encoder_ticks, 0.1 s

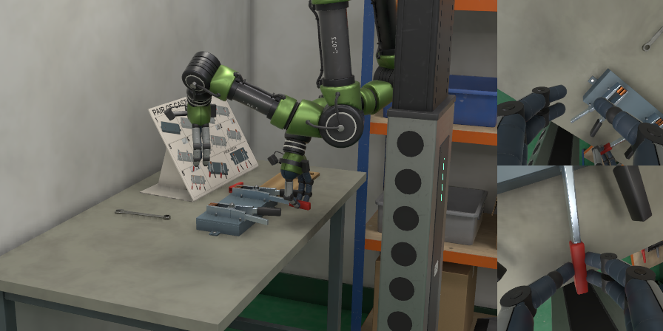R joints -57 -23 109 10 -63 158, 203 -20 856, -7 -26 -96, -21 -94 27, 9, tips 0 -14 144, 12 12 146, -12 12 146. L joints 14 -15 129 38 -97 120, 379 228 1025, 0 0 -100, 55 -83 0, 32, tips 0 25 145, 12 -24 147, -12 -24 147. Torso joints 772. Base. Camera -480 1904 1549, 38 -88 -28, -92 -40 0
1396,1787,3285,2158,1332,3842,9,0,-14,144,12,12,146,-12,12,146,2210,1879,3518,2476,943,3413,32,0,25,145,12,-24,147,-12,-24,147,772,0,0,2048

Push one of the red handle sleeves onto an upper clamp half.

1400,1788,3283,2160,1332,3837,0,0,5,135,12,-2,140,-12,-2,140,2210,1879,3518,2476,943,3413,32,0,25,145,12,-24,147,-12,-24,147,772,0,0,2048
